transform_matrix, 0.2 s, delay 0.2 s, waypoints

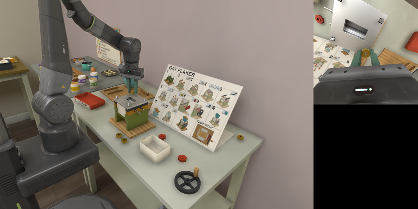R 434 -5 1020, 0 0 -100, -48 88 0, 26. Base. Camera -84 -776 1431, 59 66 -47, 76 -66 2
matrix: -0.876 -0.483 -0.002 0.434 -0.483 0.876 0.000 -0.005 0.002 0.001 -1.000 1.020; gripper: 0.026
base: 0.000 0.000 0.000

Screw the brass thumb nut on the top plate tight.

matrix: -0.192 -0.981 -0.002 0.434 -0.981 0.192 -0.002 -0.006 0.002 0.001 -1.000 1.020; gripper: 0.032
